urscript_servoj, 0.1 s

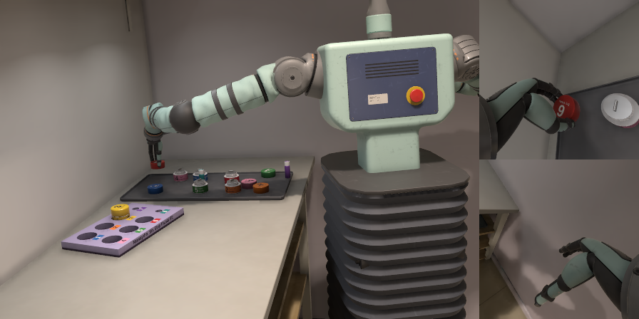R joints 52 51 -48 143 87 -135 132, 379 -136 163, -1 0 -100, 100 0 -1, 81, tips 13 -10 103, 18 89 104, 3 90 105. L joints 4 73 3 72 85 -56 19, 438 658 70, 0 1 -100, -94 -33 0, 41, tips 13 -13 104, 20 -67 105, 5 -66 105. Torso joints 256. Base. Camera -1451 465 544, 97 -5 -25, -7 -99 -8
servoj([0.9120, 0.8942, -0.8389, 2.5023, 1.5264, -2.3559, 2.2979]) # right
rq_move(0) # right
set_thumb([0.013, -0.010, 0.103]) # right
set_index([0.018, 0.089, 0.104]) # right
set_middle([0.003, 0.090, 0.105]) # right
servoj([0.0724, 1.2664, 0.0535, 1.2612, 1.4892, -0.9802, 0.3279]) # left
rq_move(126) # left
set_thumb([0.013, -0.013, 0.104]) # left
set_index([0.020, -0.067, 0.105]) # left
set_middle([0.005, -0.066, 0.105]) # left
set_torso([0.256])
set_base([0.000, 0.000, 0.0000])

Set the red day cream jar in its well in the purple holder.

servoj([0.9114, 0.8939, -0.8383, 2.5011, 1.5252, -2.3550, 2.2960]) # right
servoj([-0.1458, 1.3372, 0.1460, 1.5501, 1.4561, -0.9654, 0.5070]) # left
rq_move(172) # left
set_thumb([0.016, -0.052, 0.089]) # left
set_index([0.018, -0.044, 0.100]) # left
set_middle([0.005, -0.046, 0.098]) # left
set_base([0.000, 0.000, -0.0001])
